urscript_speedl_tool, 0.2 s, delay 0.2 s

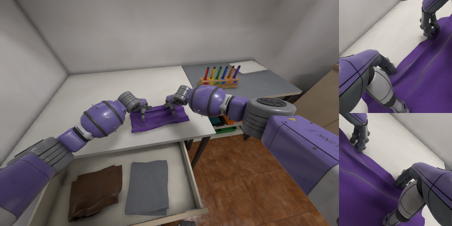R 7 515 480, -1 100 2, -36 -2 93, 78, tips 15 3 125, 21 94 125, 4 98 126, -12 91 122. L -150 515 451, 0 100 2, -2 2 -100, 81, tips 15 1 125, 21 -93 126, 4 -96 125, -12 -91 122. Base. Head 0 49. Camera 1331, 0 75 66, 100 0 0

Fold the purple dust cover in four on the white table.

speedl(in_tool([0.000, 0.003, -0.018, 0.01, 0.00, 0.01]), a=5) # right
rq_move(48) # right
set_thumb([0.000, 0.000, 0.000]) # right
set_index([0.000, -0.005, -0.001]) # right
set_middle([0.000, 0.000, 0.000]) # right
set_ring([0.000, -0.009, 0.000]) # right
speedl(in_tool([0.000, -0.001, -0.013, -0.02, 0.00, 0.00]), a=5) # left
rq_move(35) # left
set_thumb([0.000, 0.000, 0.000]) # left
set_index([0.000, 0.007, 0.001]) # left
set_middle([0.000, 0.000, 0.000]) # left
set_ring([0.000, 0.000, 0.000]) # left
set_base([0.000, 0.000, 0.00])
set_head([0.00, 0.00])
